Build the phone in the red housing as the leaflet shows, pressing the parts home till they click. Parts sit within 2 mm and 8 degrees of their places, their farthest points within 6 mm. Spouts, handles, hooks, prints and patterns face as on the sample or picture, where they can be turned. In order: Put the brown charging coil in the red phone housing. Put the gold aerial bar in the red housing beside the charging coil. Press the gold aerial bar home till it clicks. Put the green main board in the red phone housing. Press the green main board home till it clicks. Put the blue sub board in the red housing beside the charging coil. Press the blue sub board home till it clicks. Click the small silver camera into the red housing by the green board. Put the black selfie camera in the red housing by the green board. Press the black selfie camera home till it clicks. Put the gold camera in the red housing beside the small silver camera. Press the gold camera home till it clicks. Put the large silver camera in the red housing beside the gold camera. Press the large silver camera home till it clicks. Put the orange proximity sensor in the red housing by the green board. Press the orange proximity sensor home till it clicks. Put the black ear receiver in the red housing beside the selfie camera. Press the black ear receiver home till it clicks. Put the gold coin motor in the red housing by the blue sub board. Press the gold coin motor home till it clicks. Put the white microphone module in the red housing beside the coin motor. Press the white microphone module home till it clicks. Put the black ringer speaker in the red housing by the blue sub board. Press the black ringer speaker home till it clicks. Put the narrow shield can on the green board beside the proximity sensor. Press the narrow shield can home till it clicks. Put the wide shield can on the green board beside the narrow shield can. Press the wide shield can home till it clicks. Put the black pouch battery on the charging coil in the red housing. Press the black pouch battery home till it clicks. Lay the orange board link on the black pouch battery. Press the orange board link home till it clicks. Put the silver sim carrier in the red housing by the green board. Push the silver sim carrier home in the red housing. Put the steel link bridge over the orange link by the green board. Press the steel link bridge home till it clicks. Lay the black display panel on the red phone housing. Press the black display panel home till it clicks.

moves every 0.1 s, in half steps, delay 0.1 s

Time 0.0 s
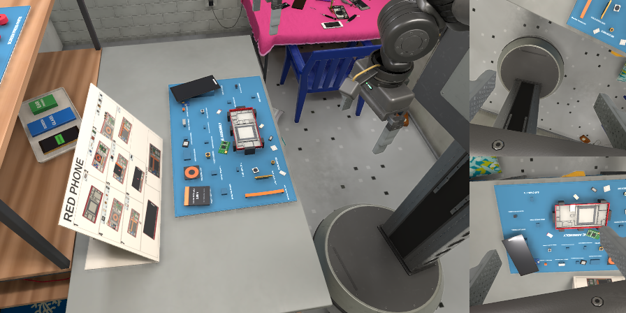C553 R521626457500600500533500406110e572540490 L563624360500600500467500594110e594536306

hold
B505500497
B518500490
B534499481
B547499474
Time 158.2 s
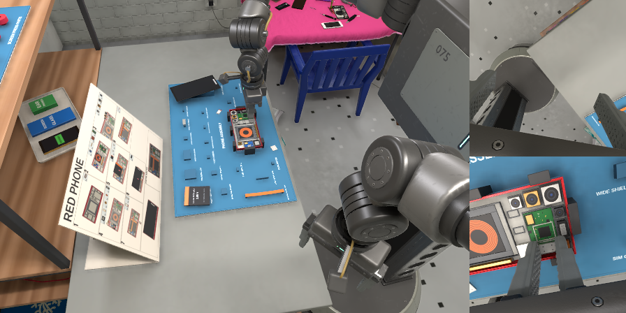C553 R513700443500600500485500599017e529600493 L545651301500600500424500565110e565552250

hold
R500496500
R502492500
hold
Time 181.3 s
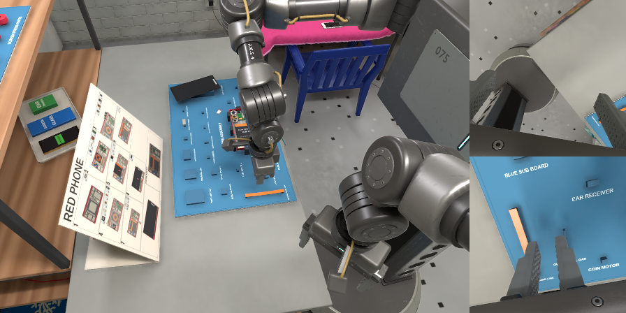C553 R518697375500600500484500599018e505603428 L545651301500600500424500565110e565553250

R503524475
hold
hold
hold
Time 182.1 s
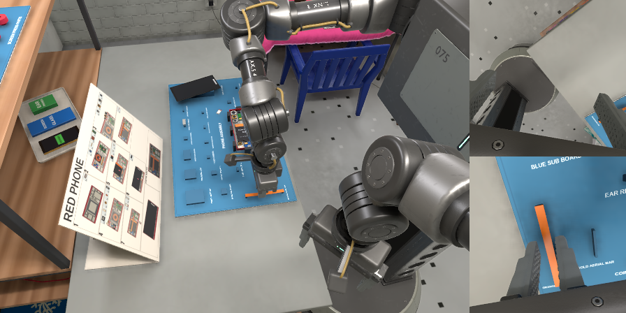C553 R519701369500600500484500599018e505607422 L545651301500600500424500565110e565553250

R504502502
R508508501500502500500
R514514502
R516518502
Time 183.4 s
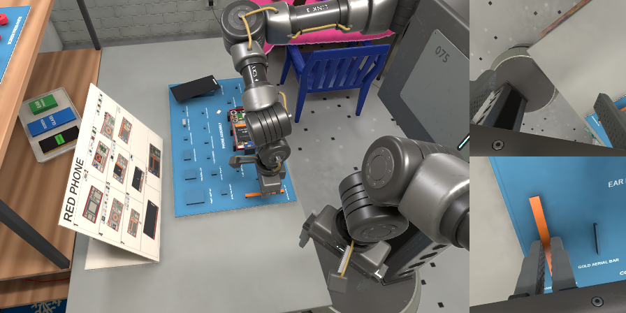C553 R522705370500600500485500599009e506610422 L545651301500600500424500565110e565553250

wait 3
R500490500
R500478502500498500500
R497464510500490500500
R495458525500480500500
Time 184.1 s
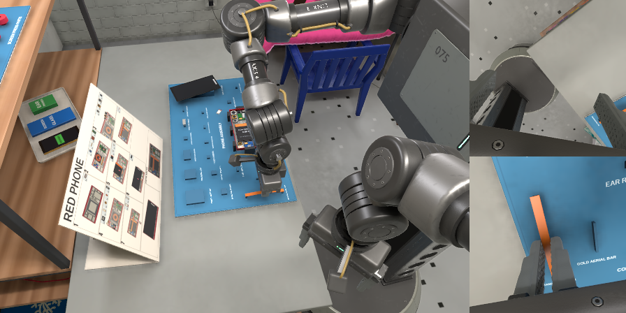C553 R522701370500600500483500599009e505607422 L545651301500600500424500565110e565553250

R489462544500466500500
R487474560500452500500
R483486576500440500500
R480492587500432500500e506474588
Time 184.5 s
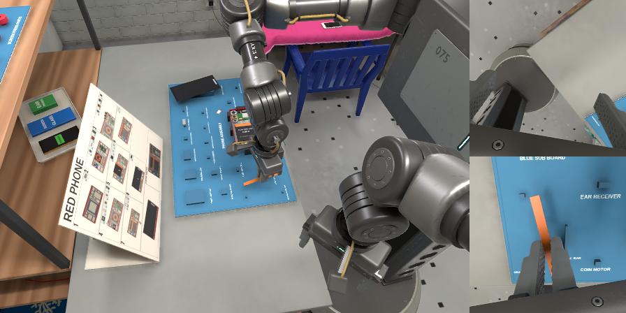C553 R519695381500600500455500589009e505602434 L545651301500600500424500565110e565553250

R477494595500426500500
R475496599500420500500
R475500601500418500500
R475502601500418500500
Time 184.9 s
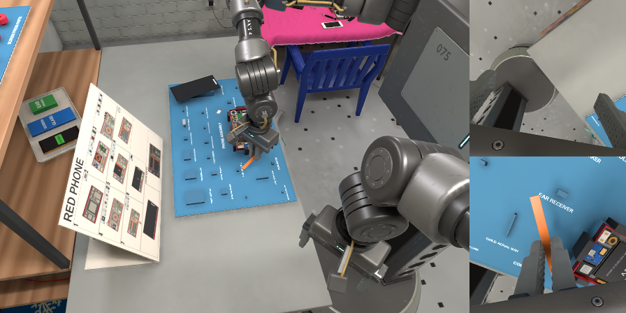C553 R514695399500600500417500556009e508598453 L545651301500600500424500565110e565553250

R477504597502420500500
R478506593502424500500
R479506581500434500500
R482508571500442500500e529490563
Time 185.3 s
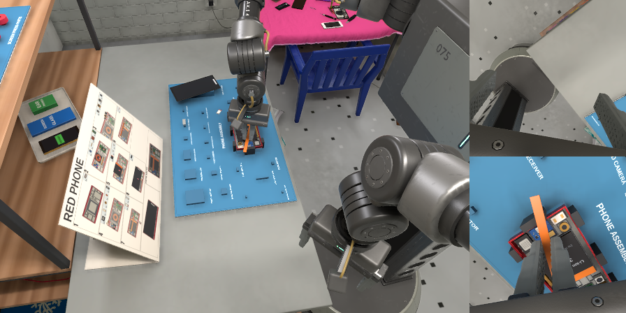C553 R510696415500600500401500514009e512597466 L545651301500600500424500565110e565552250

R486506554500454500500
R490502537500468500500
R494500521500482500500
hold
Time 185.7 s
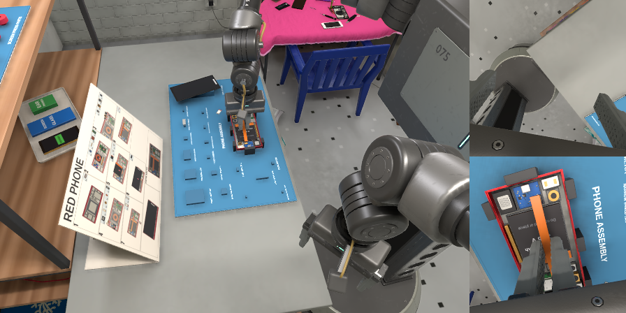C553 R508697426500600500401500485009e517596477 L545650301500600500424500565110e565553250

hold
hold
R502504500
R502508500
R500512500
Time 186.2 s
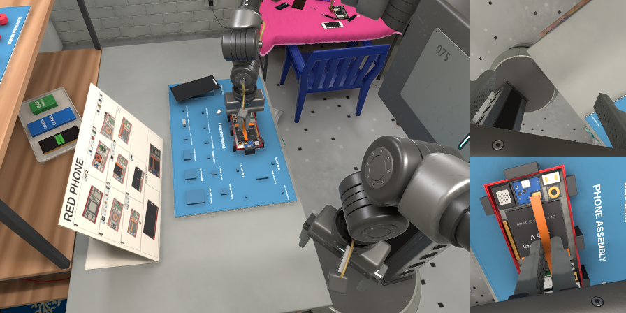C553 R508697426500600500401500485009e517596477 L545651301500600500424500565110e565553250

R500514498
R500514498
R502510500
R500506500
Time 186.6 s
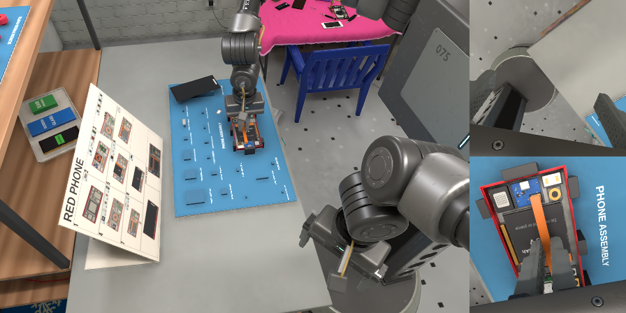C553 R508700426500600500401500485009e517598476 L545651301500600500424500565110e565553250

R500502500500500500504
hold
hold
hold
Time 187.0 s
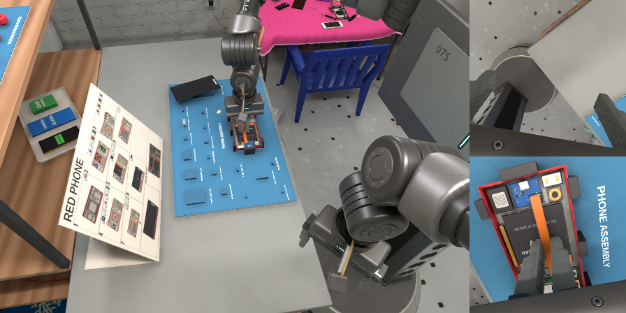C553 R508700426500600500401500485013e517598476 L545651301500600500424500565110e565553250

hold
R500496500
R500492500
hold
R500496502
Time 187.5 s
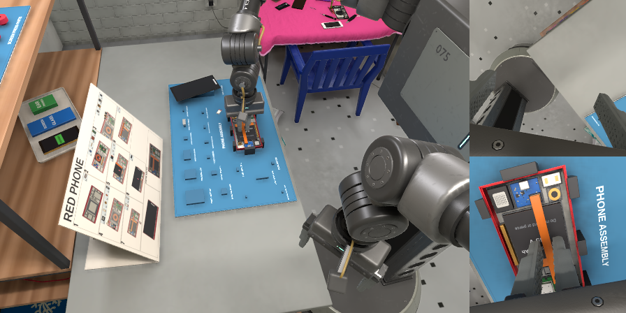C553 R508699426500600500401500485013e517598476 L545651301500600500424500565110e565553250

hold
R500500502500500500487
hold
hold
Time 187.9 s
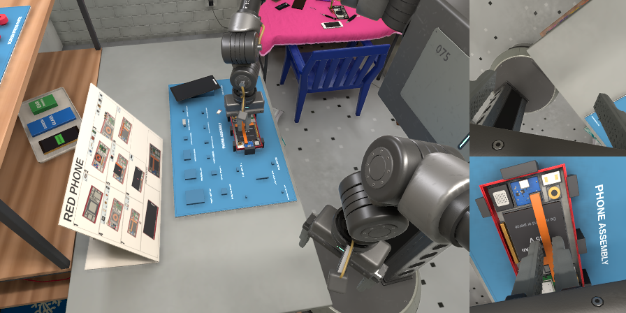C553 R508699426500600500401500485000e517598477 L545651301500600500424500565110e565553250

hold
R502502500
R502504500
R500508500
R500512500
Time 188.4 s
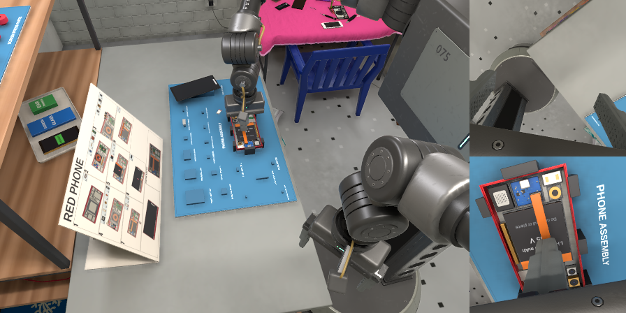C553 R508700426500600500401500485000e517598477 L545651301500600500424500565110e565553250

R500512500
R500514500
R500516500
hold
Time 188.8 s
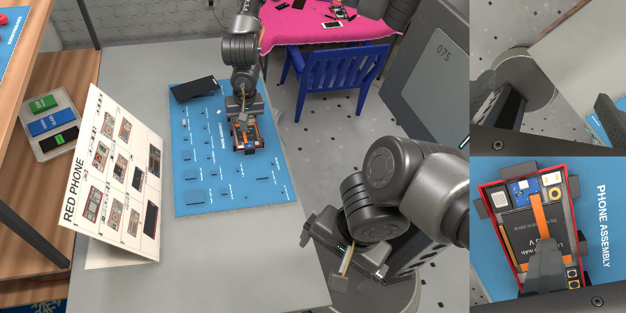C553 R508700426500600500401500485000e517599476 L545650301500600500424500565110e565553250

hold
R500502500
R498488502500502500500
R488476519500512500500
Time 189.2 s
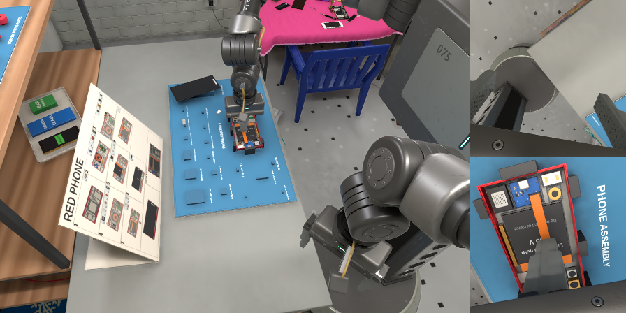C553 R508700426500600500401500485000e517598477 L545651301500600500424500565110e565553250

R475468541500524500522
R460474569500542500500
R450486588500552500500
R439496600500560500500e536492548
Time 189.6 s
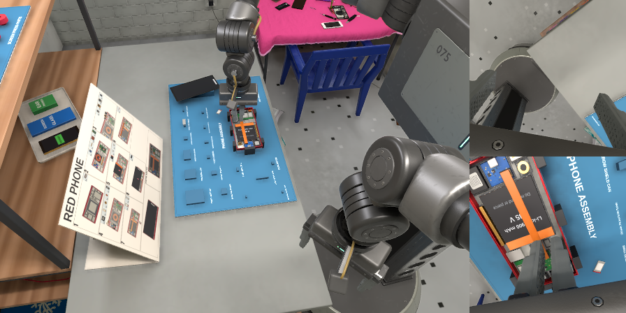C553 R501695437500600500400500509022e523596485 L545650301500600500424500565110e565553250

R439506598500560500500
R449518580500550500500
R465530562500538500500
R480524535500522502500
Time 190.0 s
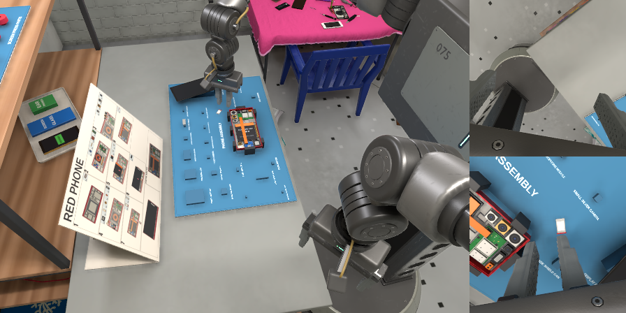C553 R491698453501600500409501542022e527597491 L545651301500600500424500565110e565552250

R490510515
hold
hold
R502500498
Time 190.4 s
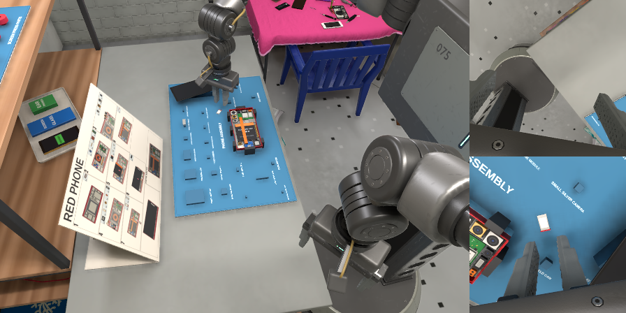C553 R489699455500600500411500546022e527598491 L545650301500600500424500565110e565552250

hold
hold
R500500498
hold
hold
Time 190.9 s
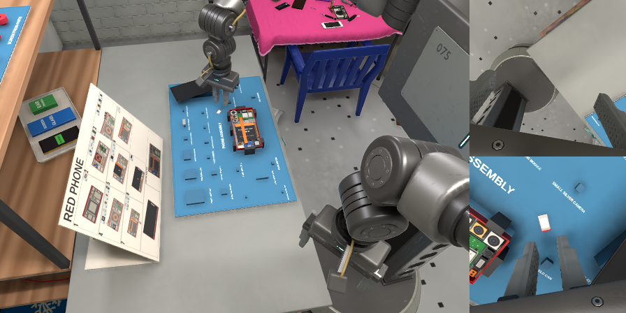C553 R490700455499600500411500546022e527598491 L545650301500600500424500565110e565552250

hold
hold
R500504500
R500510500
R502514500
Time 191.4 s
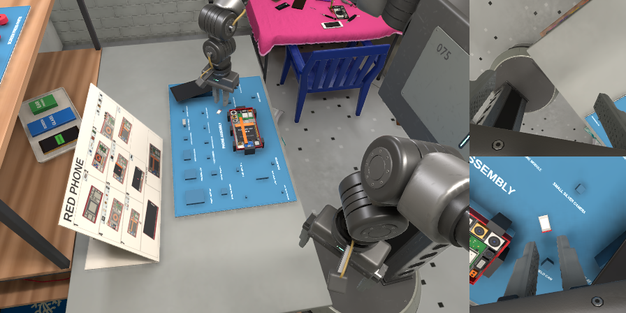C553 R489700455500600500411500546022e527598491 L545650301500600500424500565110e565552250

R502514500
R500512500
R500512500
R500512500
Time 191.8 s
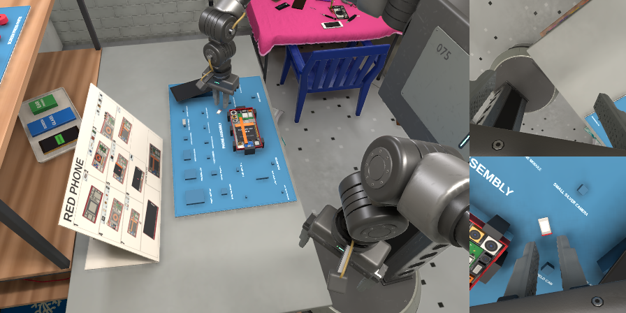C553 R489703455499600500411500546022e527600490 L545650301500600500424500565110e565552250

R500512500
R500512500
R500514500
R502514500
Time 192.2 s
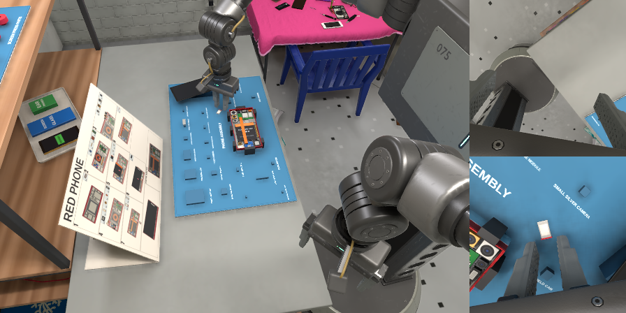C553 R489705455500600500411500545022e526601490 L545651301500600500424500565110e565552250

hold
hold
R500500500500500498486
hold
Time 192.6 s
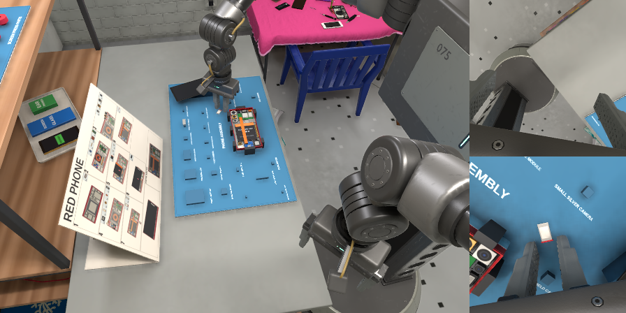C553 R490707455500600500411500546022e526602489 L545650301500600500424500565110e565552250

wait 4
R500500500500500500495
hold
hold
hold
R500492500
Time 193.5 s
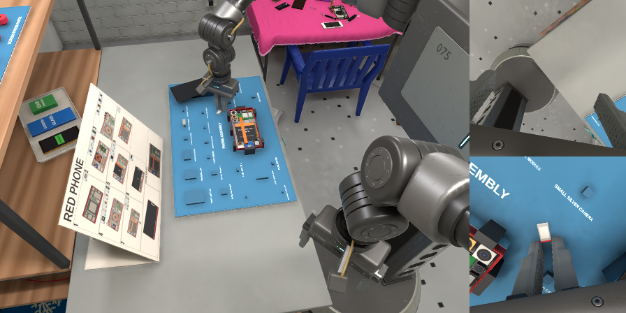C553 R490707455500600500411501545012e526602489 L545651301500600500424500565110e565552250

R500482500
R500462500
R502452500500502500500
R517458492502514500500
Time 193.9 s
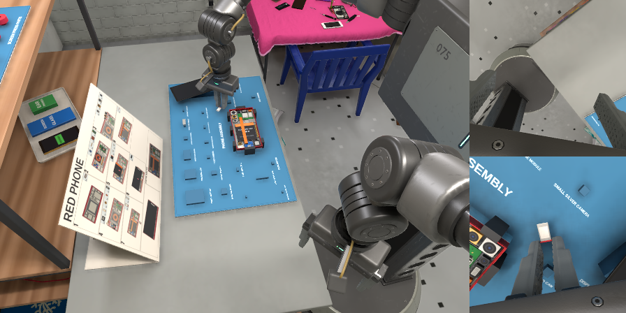C553 R490701455500600500411500546012e527599491 L545651301500600500424500565110e565552250

R536476482502526500500
R561488471500544500500
R580492465500558500500e514500519
R595496455500570500500e512502515
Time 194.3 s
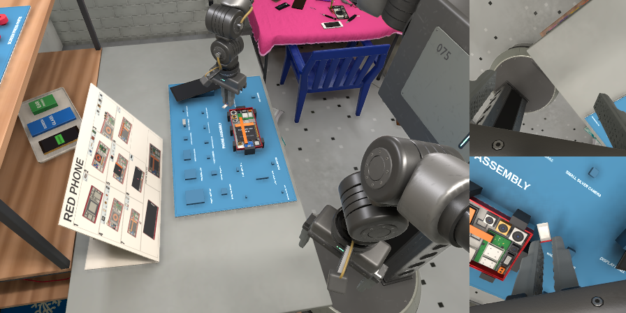C553 R500697450500600500426500568012e530598494 L545651301500600500424500565110e565552250

R601498452500574500500e502504504
R601504452500576498500
R592508457500570498500
R575514465500556498500
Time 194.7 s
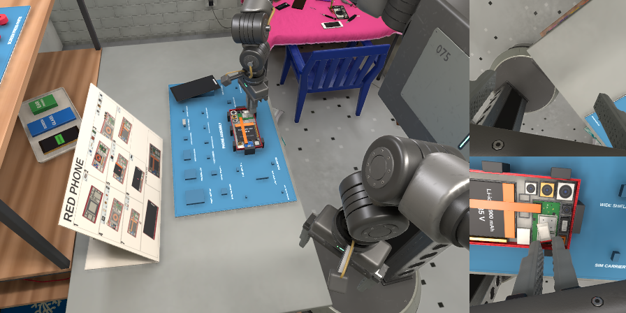C553 R519697441500600500466499594012e529600493 L545650301500600500424500565110e565553250

R555518474500542500500
R530514484500524500500
hold
hold
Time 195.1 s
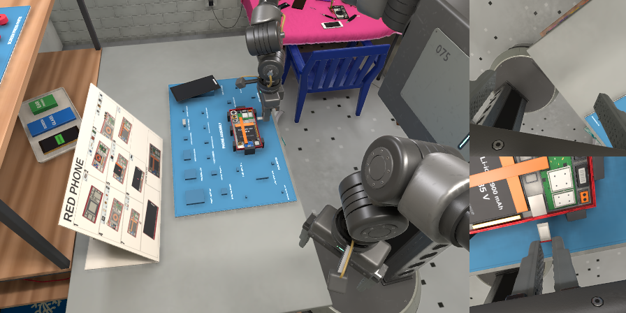C553 R526700438500600501485499599012e528602491 L545651301500600500424500565110e565553250

hold
hold
R498504500498496500500
R496510500498492500500
R496510500
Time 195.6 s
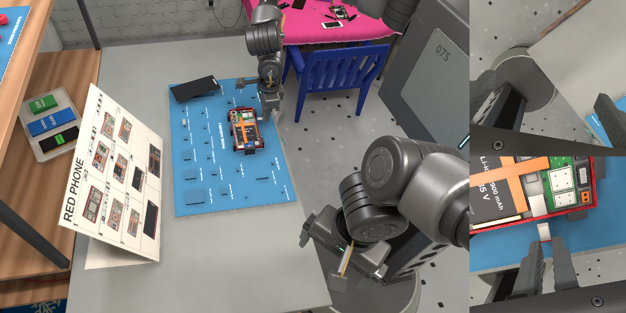C553 R526701438500600500482500598012e528603492 L545651301500600500424500565110e565553250

hold
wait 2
R498500500
R494500501
R490500499
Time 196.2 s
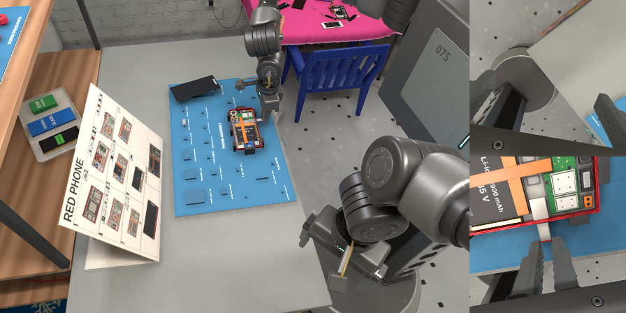C553 R525701438500600500481500598012e528603492 L545651301500600500424500565110e565553250

R488500497
R488500497
R486498498
R486498498
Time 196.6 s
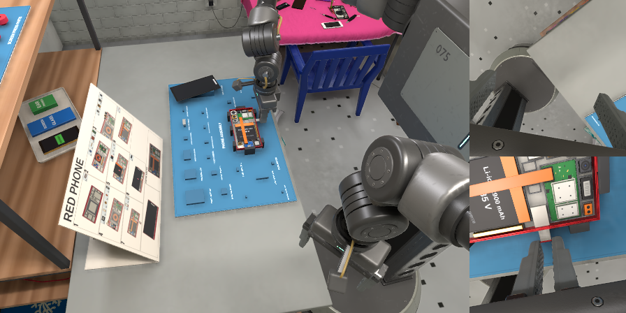C553 R523701438500600500481500598012e528603491 L545651301500600500424500565110e565553250

R488500497
R490500499
hold
hold
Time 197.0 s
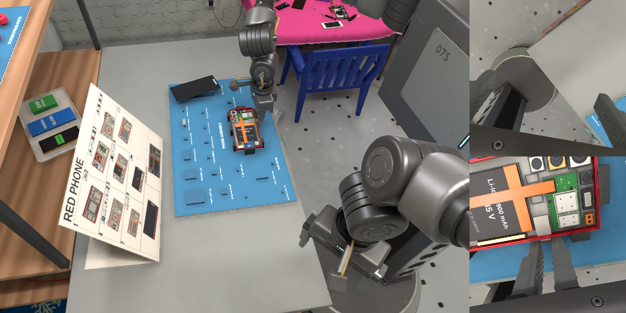C553 R521701437500600500481500598012e527603491 L545651301500600500424500565110e565553250

hold
R500498500502500500510
R500500500502500500505
R500500500
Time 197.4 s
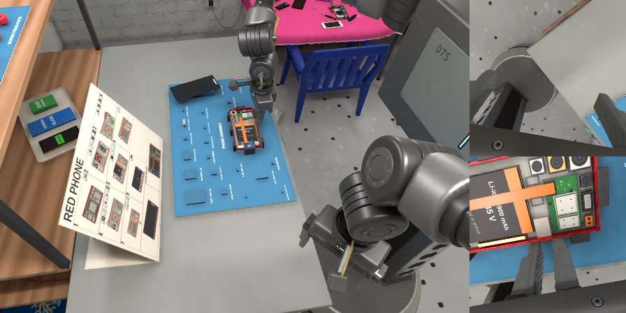C553 R521701437500600500481500598022e527603490 L545650301500600500424500565110e565553250

hold
hold
R506500501
R512500503
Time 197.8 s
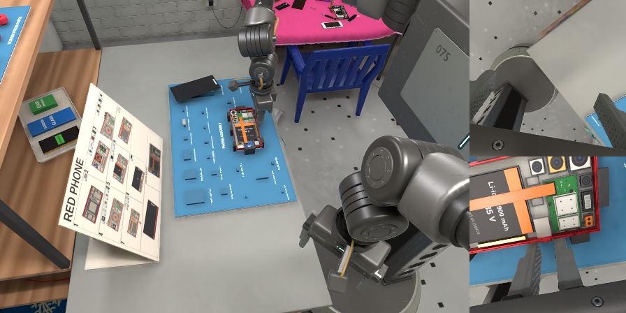C553 R521701438500600500481500598017e527603490 L545651301500600500424500565110e565553250

hold
hold
hold
R502498500500500500483
hold
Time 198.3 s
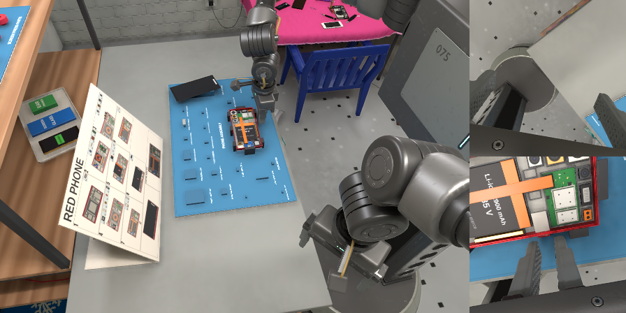C553 R522701438500600500481500598017e527603491 L545651301500600500424500565110e565553250

hold
R500500498
R496500498
R492500499
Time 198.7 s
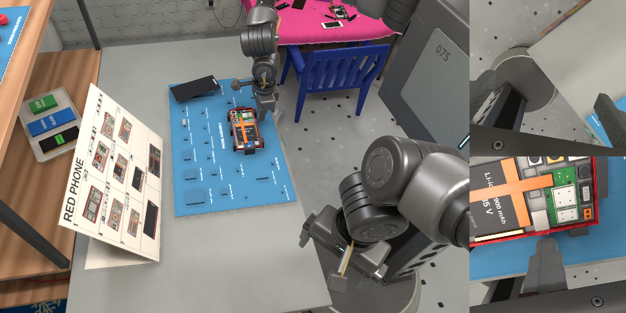C553 R522701438500600500481500598000e527603491 L545650301500600500424500565110e565553250

R490500499
R488500497
R490500497
hold
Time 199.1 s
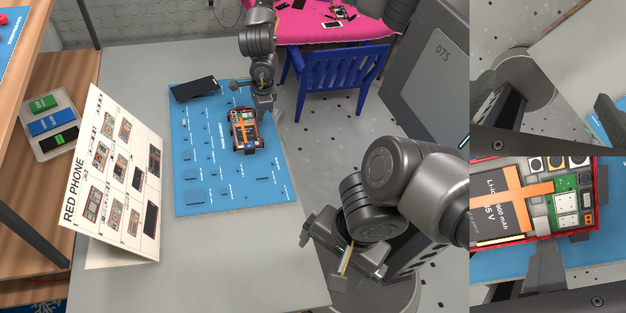C553 R521701438500600500481500598000e527603490 L545650301500600500424500565110e565553250

hold
hold
R502500500
R506498501
R506488501
